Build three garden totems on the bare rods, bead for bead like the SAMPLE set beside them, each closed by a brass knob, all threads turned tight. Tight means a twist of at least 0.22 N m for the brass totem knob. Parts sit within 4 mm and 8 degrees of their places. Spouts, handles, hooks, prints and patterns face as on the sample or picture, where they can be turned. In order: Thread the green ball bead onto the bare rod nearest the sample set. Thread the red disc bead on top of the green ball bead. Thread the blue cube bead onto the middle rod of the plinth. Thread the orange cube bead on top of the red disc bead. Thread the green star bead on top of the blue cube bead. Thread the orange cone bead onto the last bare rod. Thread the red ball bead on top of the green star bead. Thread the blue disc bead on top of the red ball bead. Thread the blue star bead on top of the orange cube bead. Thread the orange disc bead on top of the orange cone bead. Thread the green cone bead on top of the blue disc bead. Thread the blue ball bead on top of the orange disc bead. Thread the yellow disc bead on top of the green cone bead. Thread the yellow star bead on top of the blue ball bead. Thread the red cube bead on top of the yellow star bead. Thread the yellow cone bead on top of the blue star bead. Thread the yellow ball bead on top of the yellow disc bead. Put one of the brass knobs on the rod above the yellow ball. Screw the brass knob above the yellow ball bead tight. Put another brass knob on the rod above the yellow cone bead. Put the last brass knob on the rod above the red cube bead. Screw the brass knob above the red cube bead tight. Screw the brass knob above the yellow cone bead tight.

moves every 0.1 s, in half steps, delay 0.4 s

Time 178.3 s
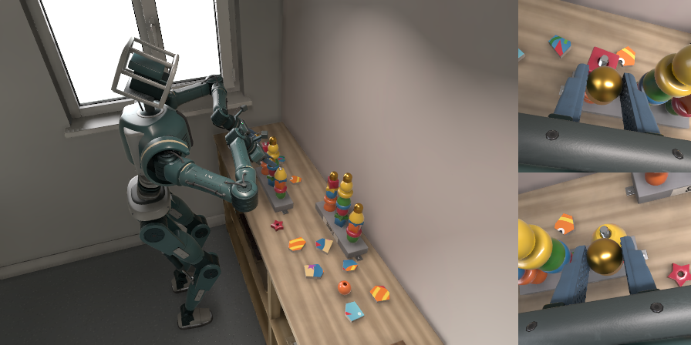C539 R510732552566572521531499405032e485699467 L493733600571566525532501405032e441694660

R522512505 L525512509
R508516502 L511518504
R501514503 L504516502
R499514502 L498514499
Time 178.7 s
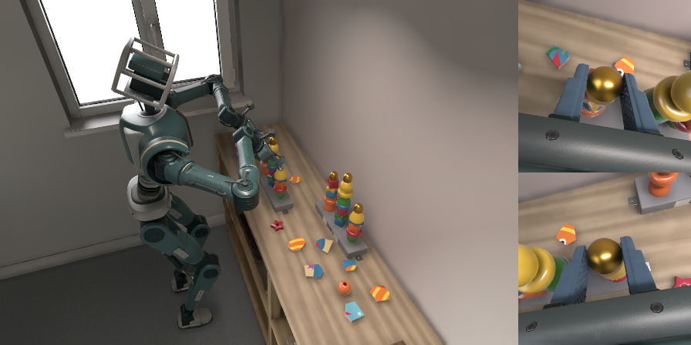C539 R518731555566572521531499405032e486699469 L502732603571566525532501405032e440694661

R498514499 L498514499
R498514499 L498514499
R498512499 L500514500
R500512500 L500514500e501502498
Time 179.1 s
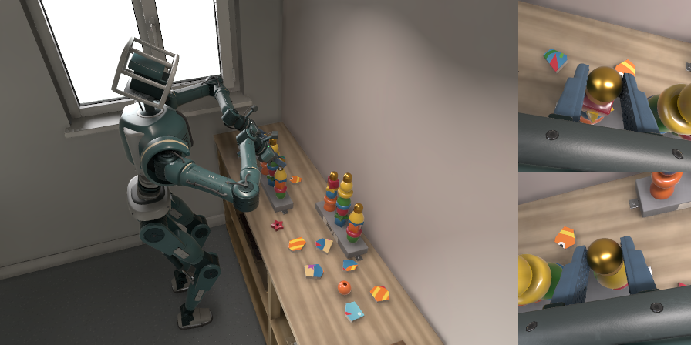C539 R520735555566572521532499405032e486701469 L504736604571566525532501405032e440696661

R502510501500500500515 L500510500500500500515e501500498
R503506499 Le499498502
L502504501
hold
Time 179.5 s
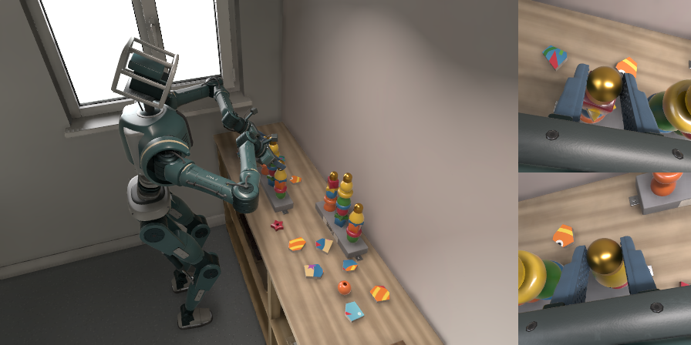C539 R520737555566572521532499405032e486703469 L504739604571566525532501405032e440698661

R498500499
hold
hold
hold
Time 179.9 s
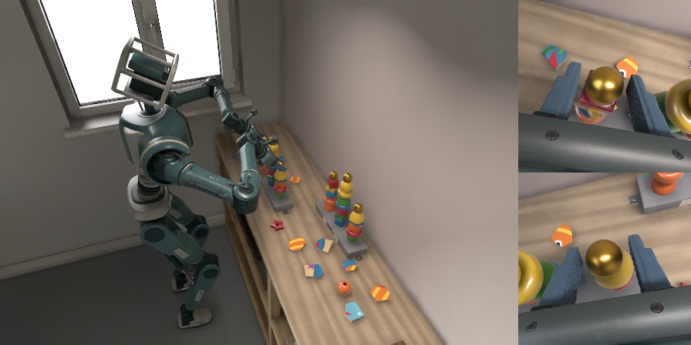C539 R520739555567572521532499405047e485703469 L504740604571566525532501405047e440698661

R500500500500500504500 L500500500498500504500
R499500502498500508500 L498500499495500509500
R500500500494500515500 L500500500492500518500
R498500499492500523500 L499500502492500527500
R496500498491502529500 L498502499489500533500
R496502498490502531500 L496504498488500534500
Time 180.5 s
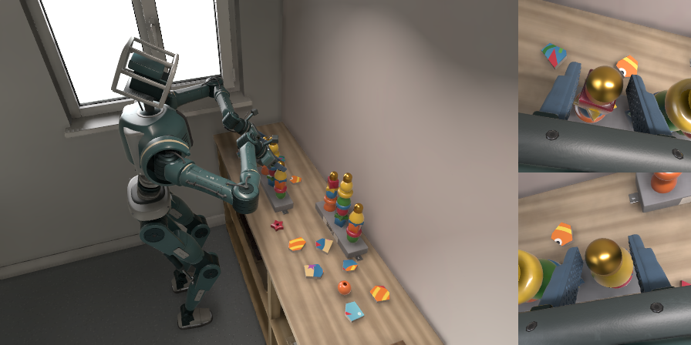C539 R520739555565573521532500405047e485703469 L504740604570567524532501405047e440698661

R496504500489500533500 L496504498488500534500
R496504500489500533500 L496504498488500534500
R496502498489500533500e511484526 L496504498488500534500
R496502498487500532500 L496504498487500536500
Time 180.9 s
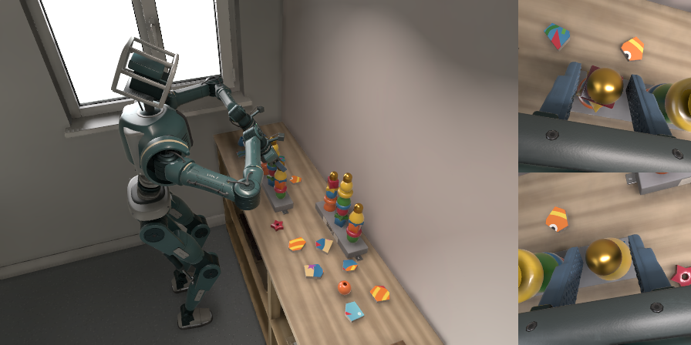C539 R519739555552584516531500405047e487701471 L504740604555581519532501405047e440697660

R496502498487500532500 L496502498487500536500
R497502501489500533500 L496502498488500534500
R497502501491500529500 L496502498489500533500
R496502500493500526500 L496502498489500528500
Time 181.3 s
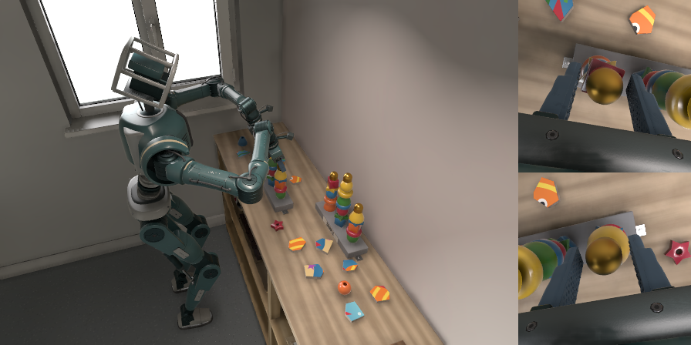C539 R519739555530595510531500405047e489699476 L503741603533594512532501405047e442696658

R496502498494500519500 L497500501493500521500
R498500499495492513500 L497500501495494513500
R500500500497456505500 L500500500496460507500
R500500500499418502500 L500500500499422502500
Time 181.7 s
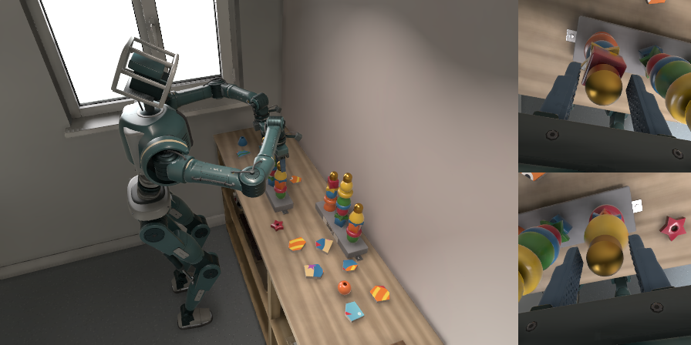C539 R518740555508600502531500405047e491698482 L502741603508600504532501405047e445696654

R500500500500396500500 L500500500500402500500
R500500500501392498500 L500500500500400500500
R500500500501392498500 L500500500500400500500
R501500498500392500500 L500500500500398500500
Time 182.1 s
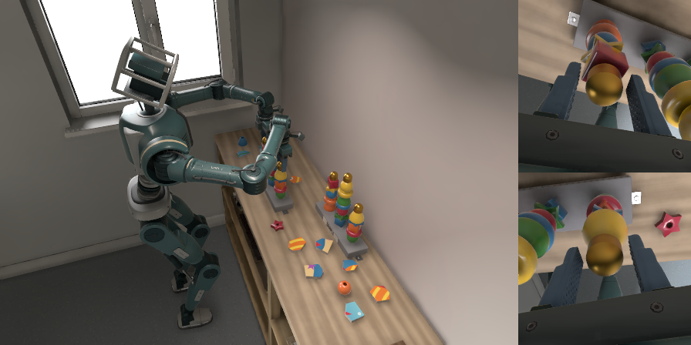C539 R517740555500600500543500410047e492698485 L502742603499600500542500409047e446697652

R500500500500390500500 L500500500500398500500
R500500500500390500500 L500502500500398500500
R500500500500392500500 L500502500500400500500
R500500500500392500500 L500500500499406502460
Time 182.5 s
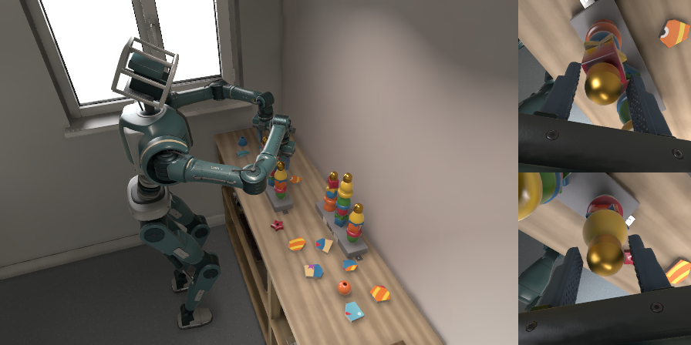C539 R517740555500600500593500463047e492697485 L502742603499600500591501458047e446697652

R500500500500392500500 L500498500499438502460
R500500500500390500500 L500500500500476500460
R500500500500390500500
R500500500500392500500
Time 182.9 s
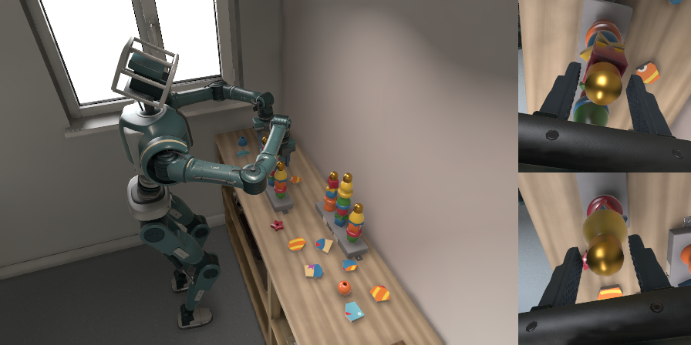C539 R517740555500600500588500548047e492697485 L502742603500600501593500537047e447698652

R500500500500392500500 L500500500500500500460
R500500500500392500500 L500500500500500500465
R502500501500392500500
R502500501500392500500
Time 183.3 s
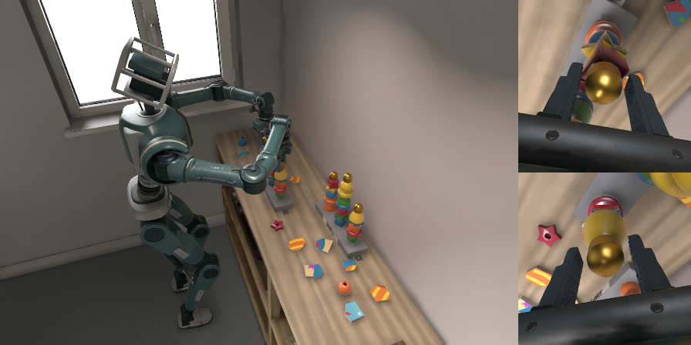C539 R517740555500600499528501596047e492697485 L502742603499600501584500554039e447698651

R500500500500390500500
R500502500500398500500
R500502500500434500500
hold
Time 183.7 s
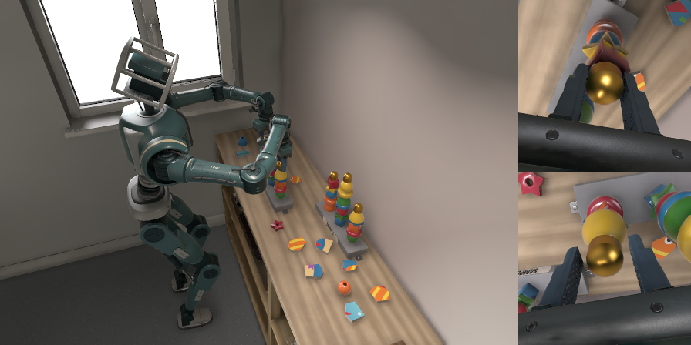C539 R517740555500600499462501592047e492697485 L501742603499600501584500554032e447698651

R500500500
R500500500500500500460
R500500500500500500460
R500500500500500500460
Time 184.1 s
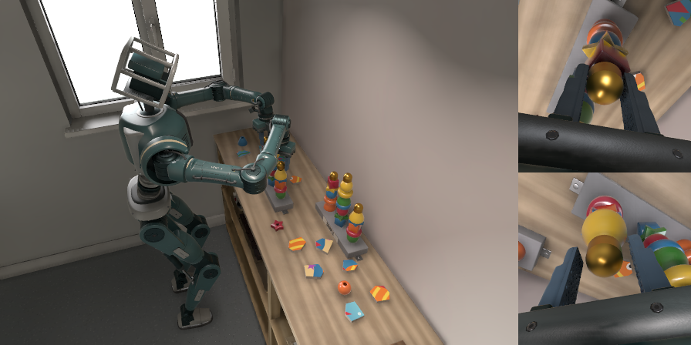C539 R517740555500600499412500548047e492697485 L501742603499600501584500554032e447698651

R500500500500500500466
R500500500
hold
hold
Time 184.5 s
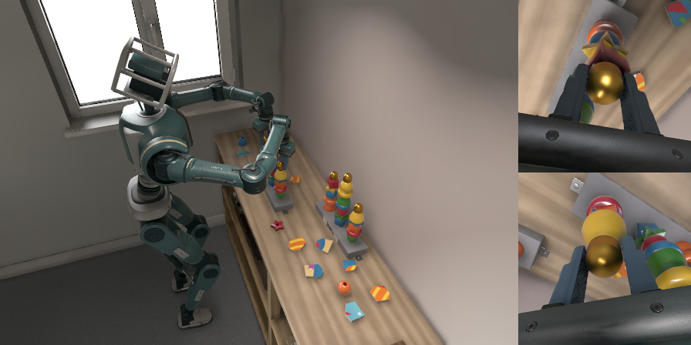C539 R518740555500600499412501547032e492697485 L501742603499600501584500554032e447698651

hold
R500500500500548500505 L502500501500546500504
R500502500500594500500e500496500 L502500501500592500500
R500502500500614500500 L502502501500616500500
R500502500500616500500 L502502501500618500500
R500502500500618500500 L504502502500618500500
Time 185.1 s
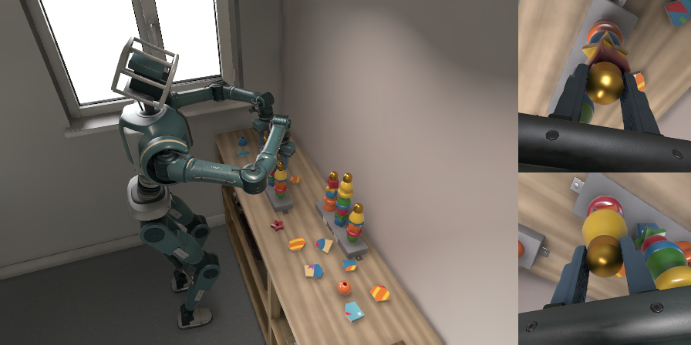C539 R518740555500600499413501549032e492697485 L501742603499600501586500552032e447698651

R500502500500618500500 L504502502500618500500
R500502500500616500500 L504502502500618500500
R500502500500616500500 L504502502500618500500
R500502500500616500500 L504502502500618500500
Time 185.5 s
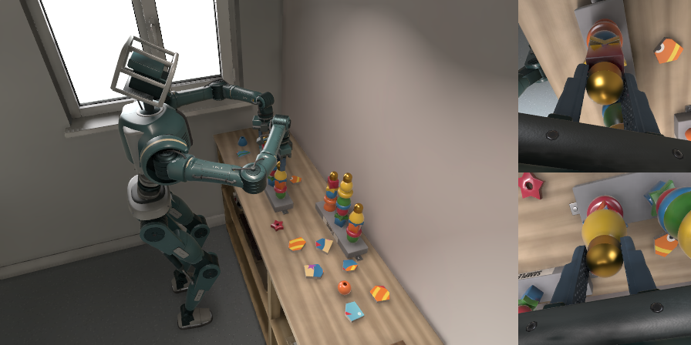C539 R517740555500600499476501597032e492697485 L501742603499600501597501474033e447697652

R500502500500616500500e501494498 L504502502500618500500
R500502500500618500500 L504502502500618500500e500500500
R501502498500618500500 L504502502500618500500
R501502498500616500500 L504502502500618500500
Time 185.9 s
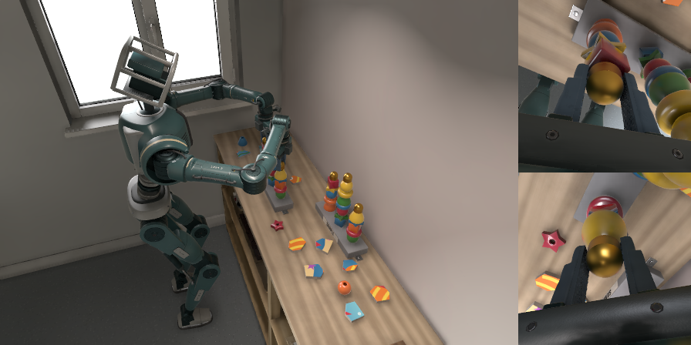C539 R517740555500600499547500588032e492697486 L501742603499600501555501416033e446696652

R499502497500616500500 L504502500500618500500
R498502499500618500500 L504502500500618500500
R498502499500618500500 L504502500500618500500
R498502499500616500500 L503502499500618500500
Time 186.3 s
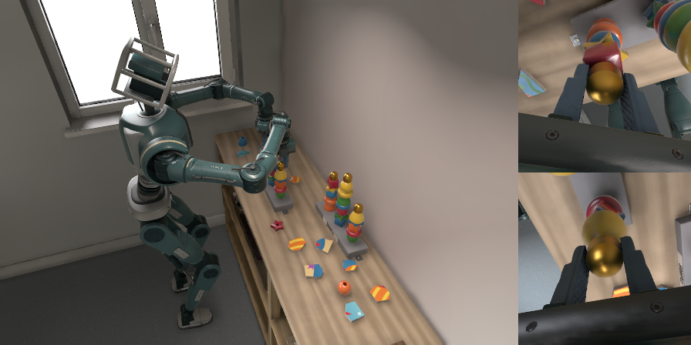C539 R518740555500600500597500524032e492696485 L501742603499600501474500403033e446696652

R498502499500616500500 L503502499500618500500
R498502499500616500500 L503502499500618500500
R498502499500616500500 L503502499500618500500
R498502499500616500500 L503500499500618500500
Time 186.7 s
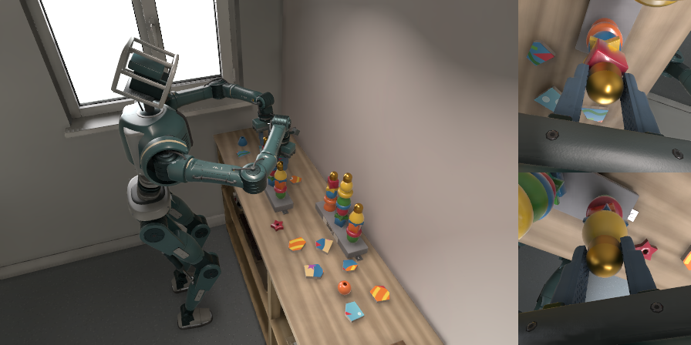C539 R518740555500600500583500444032e492697485 L501742603499600501411499454033e446696652

R498502499500618500500 L503500499500618500500
R498502499500618500500 L502500501500618500500
R498502499500616500500 L502500501500618500500
R498502499500616500500 L502500501500618500500
